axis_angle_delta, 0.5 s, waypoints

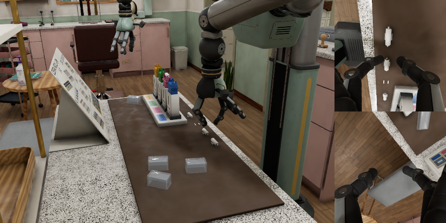R 564 -297 981, 1 0 -100, 59 81 1, 45, tips 0 -32 145, 23 99 132, 0 30 147, -23 103 129. L 396 300 840, -1 0 -100, 100 -1 -1, 22, tips 0 20 145, 23 -102 129, 0 -19 146, -23 -100 131. Base. Camera 757 1137 1231, -24 -90 -37, -96 26 -3

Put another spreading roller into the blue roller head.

right position: 0.0 0.0 0.0; gripper: 4.5; thumb: 0.0 0.0 0.0; index: 0.0 0.5 -0.4; middle: 0.0 0.0 0.0; ring: 0.0 0.0 0.0
left position: -0.6 2.5 -2.2; rotation: 0.30 -0.13 0.95 0.3; gripper: 2.2; thumb: 0.0 0.0 0.0; index: 0.0 0.0 0.0; middle: 0.0 0.0 0.1; ring: 0.0 -0.2 -0.2
base: 0.0 0.0 0.0
